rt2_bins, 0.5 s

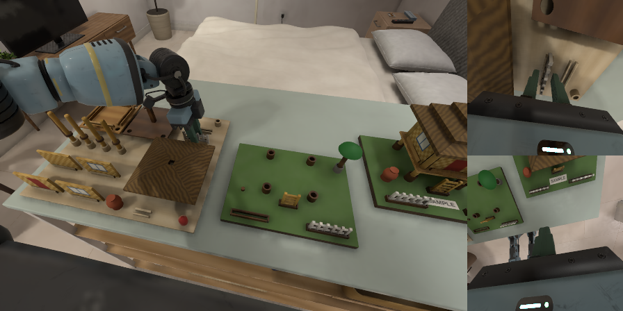R 421 -351 279, 0 -1 -100, -1 -100 1, 0. L 589 208 33, 0 -15 -99, 100 -1 0, 25. Base. Head 12 51. Camera 195 15 465, 61 13 -78, 20 -98 0

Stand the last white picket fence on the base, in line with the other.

0 128 128 128 128 128 128 255 128 128 128 130 129 128 255 128 128 128 128 128
